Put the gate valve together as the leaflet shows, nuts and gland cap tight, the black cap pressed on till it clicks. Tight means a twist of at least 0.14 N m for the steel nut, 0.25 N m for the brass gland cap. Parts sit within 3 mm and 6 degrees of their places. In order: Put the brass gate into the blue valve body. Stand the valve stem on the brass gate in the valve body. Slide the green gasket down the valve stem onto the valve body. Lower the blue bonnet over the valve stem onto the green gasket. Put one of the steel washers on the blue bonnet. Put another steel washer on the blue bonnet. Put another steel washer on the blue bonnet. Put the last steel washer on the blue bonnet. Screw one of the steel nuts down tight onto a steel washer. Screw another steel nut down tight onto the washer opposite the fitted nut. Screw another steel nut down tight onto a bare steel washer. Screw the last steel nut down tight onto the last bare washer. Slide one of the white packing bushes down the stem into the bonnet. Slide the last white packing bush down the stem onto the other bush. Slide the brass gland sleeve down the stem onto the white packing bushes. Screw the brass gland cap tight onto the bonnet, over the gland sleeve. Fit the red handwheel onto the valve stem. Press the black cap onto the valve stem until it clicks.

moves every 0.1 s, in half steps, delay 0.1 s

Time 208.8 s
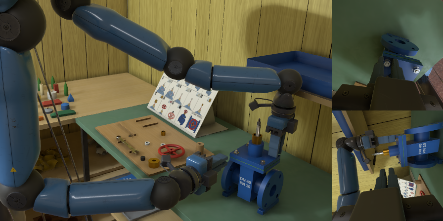C522 R543630483569500572500600500007e424623431 L587641512497600502458501409019e511575525

L500500500503382497500
L500500500503382497500
L500500500504384499500
L500500500504384499500
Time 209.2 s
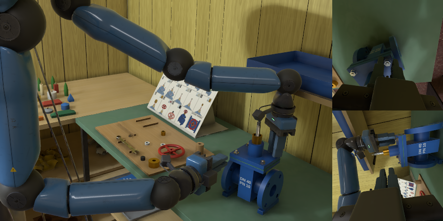C522 R543630483569500572500600500007e424623431 L587641512496600502545504411019e511574525

L500498500503384497500
L498498500503382497500
L498498500503382497500
L500500500503384497500
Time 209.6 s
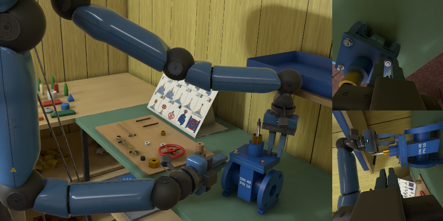C522 R543630483569500572500600500007e424623431 L587641512496600502595504468019e511575525

L500500500503386497481
L500500500504396499500
L500500500504412499500
L500498500501448498500
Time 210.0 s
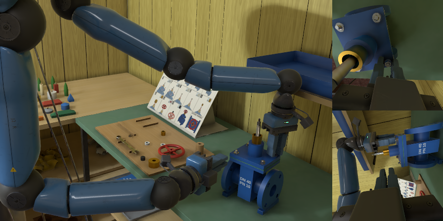C522 R543630483569500572500600500007e424623431 L587641512496600502588503547019e511574525

hold
L500500500500498500500
hold
hold
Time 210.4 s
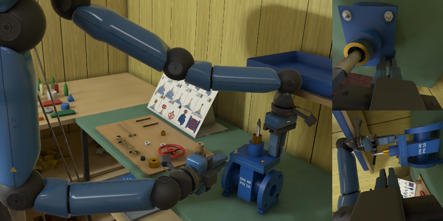C522 R543630483569500572500600500007e424623431 L588641512497600502580501560012e511574525

hold
L498500499499546502500
L498500499497592503500
L498500499497606503500
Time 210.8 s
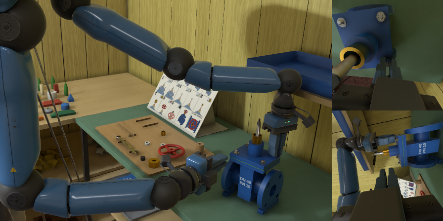C522 R543630483569500572500600500007e424623431 L588641512497600503592502539012e511574525

L498500499497606503500
L498500499495606505500
L498500499495606505500
L498500499495608505500
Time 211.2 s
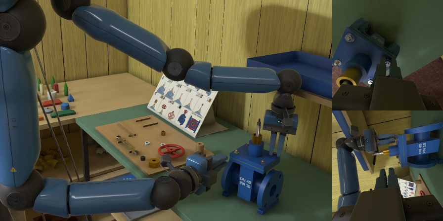C522 R543630483569500572500600500007e424623431 L588641512497600502592504460012e511575525

L498500499497608505500
L498500499497606503500
L498500499497606503500
L498500499497606503500
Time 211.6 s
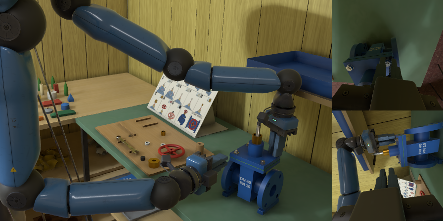C522 R543630483569500572500600500007e424623431 L588641512497600502524503403012e511575525

L498500499497608503500
L498500499497608505500
L498500499497606505500
L498500499497606503500
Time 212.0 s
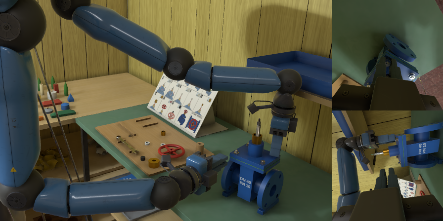C522 R543630483569500572500600500007e424623431 L588641512497600503454501411012e511575525

L498500499495608503500
L498500499495608503500
L498500499495606503500
L498500500497606503500
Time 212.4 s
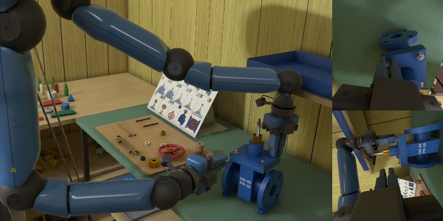C522 R543630483569500572500600500007e424623431 L588641512497600502404498472012e511575525

L498500500497606505500
L498500500497602505500
L498500499497594503500
L498500500497580503500
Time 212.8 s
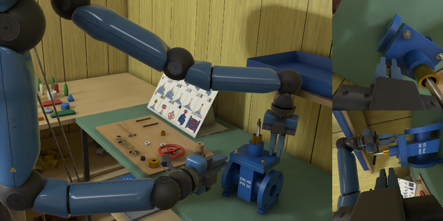C522 R543630483569500572500600500007e424623431 L588641512497600502412496548012e511574525

L498500500497568503500
L498500500499554502500
L498500500500542502500
L498500499500524500500
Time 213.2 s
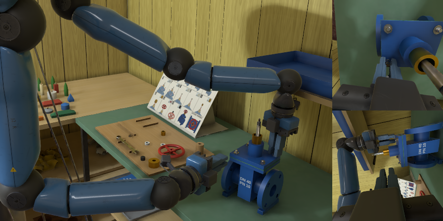C522 R543630483569500572500600500007e424623431 L588641512497600502443496582012e511575525

L498500500500510500500
hold
hold
L498500500500502502510
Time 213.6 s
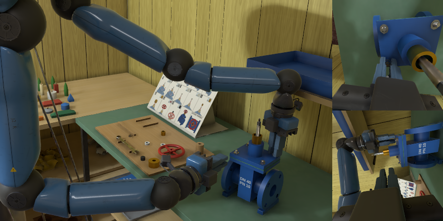C522 R543630483569500572500600500007e424623431 L588641512497600502448497586012e511575525

L498500500500502502509
hold
hold
L500498500500494500500
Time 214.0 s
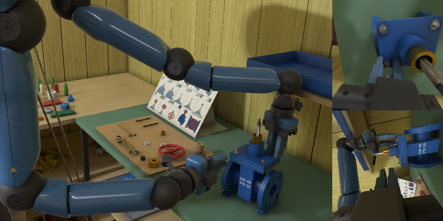C522 R543630483569500572500600500007e424623431 L587641512496600502449496586021e511575525

L500498500501460498500
L500498500503422497500
L500498500504404499500
L500496500502402500500
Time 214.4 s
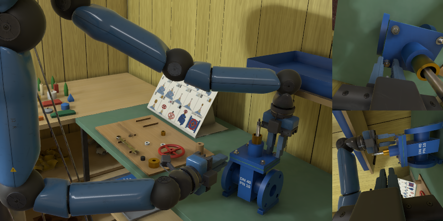C522 R543630483569500572500600500007e424623431 L587641512496600502414496551021e511574525

L500498500501402498500
L500498500503402497500
L500498500504402499500
L500498500504402499500
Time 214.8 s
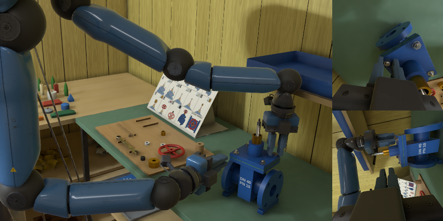C522 R543630483569500572500600500007e424623431 L587641512496600502402497479021e511574525

L500498500503400497500
L500494500503408495500
L502474500500444490500
L504452499496480483500
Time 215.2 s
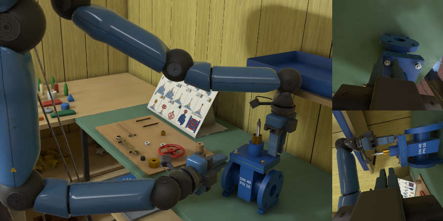C522 R543630483569500572500600500007e424623431 L588639512498600502431500427021e511575525

L504422499494496477500
L506392499495500472500
L506374499495502472500
L504370499495502472500
